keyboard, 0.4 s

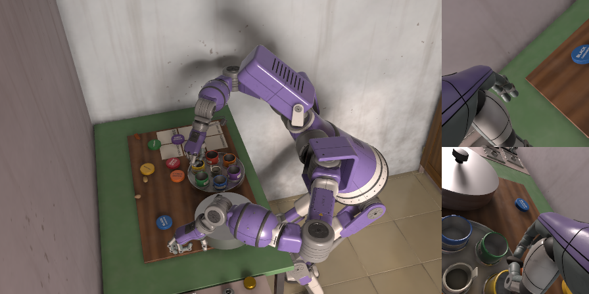R -153 1310 1380, -1 100 1, -50 0 -87, 2, tips 18 33 107, 18 57 108, 7 45 64, -11 43 57. L -161 1279 948, 0 100 0, 100 0 1, 79, tips 15 1 125, 24 -93 126, 6 -94 126, -10 -40 66. Base. Camera 1396, -3 67 75, 100 5 0

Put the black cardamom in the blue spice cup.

R> d60 f14 s50 q15 x2
